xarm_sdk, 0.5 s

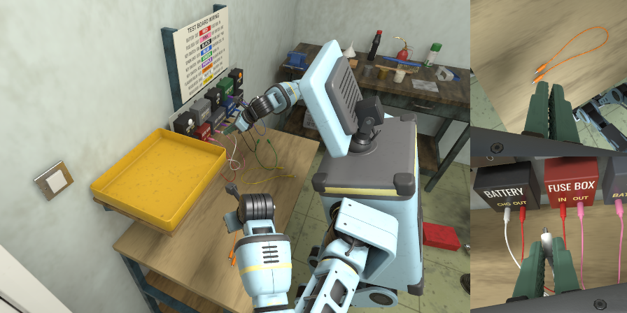R 613 -107 272, 70 14 -70, 20 -98 0, 11. L 352 299 276, 34 -28 -90, -64 -77 0, 4. Base. Camera 143 738 981, 34 -67 -66, -89 -46 1
right.set_servo_cartesian([613.2, -106.5, 271.9, 179.9, -45.4, 11.8])
right.set_gripper_position(82)
left.set_servo_cartesian([351.8, 299.4, 276.2, -179.9, -26.3, -39.9])
left.set_gripper_position(28)
base.move(0.0, 0.0, 0.0)

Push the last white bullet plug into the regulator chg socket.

right.set_servo_cartesian([669.0, -144.0, 293.2, 179.3, -46.0, 2.4])
right.set_gripper_position(0)
left.set_servo_cartesian([351.9, 299.4, 276.0, -179.9, -26.2, -39.9])
left.set_gripper_position(53)
base.move(0.2, 0.1, 0.0)
